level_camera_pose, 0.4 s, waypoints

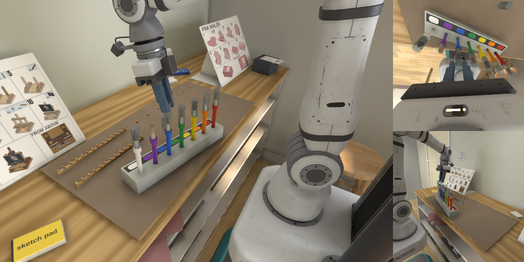R -59 283 488, 25 97 -8, 30 0 95, 18. Base. Camera 502, 3 59 81, 100 -5 0
R485571372525597492530500595018 B500500500

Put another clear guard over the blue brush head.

R485578372524597492530500595015
